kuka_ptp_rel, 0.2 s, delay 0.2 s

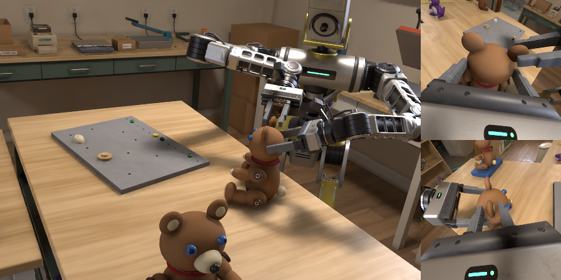R joints 106 33 -98 129 -142 94 102, 485 -91 212, 90 -6 -44, -7 -100 -1, 32. L joints 78 19 -71 65 -52 61 -63, 537 -69 172, -8 -90 -42, -100 9 0, 99. Torso joints 358. Base. Camera 1607 17 625, -89 -22 -40, -28 96 8

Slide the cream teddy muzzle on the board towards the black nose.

R: PTP_REL {A1 1.30, A2 0.30, A3 1.69, A4 0.22, A5 2.24, A6 0.59, A7 -1.07}
L: GRIP(89.7)
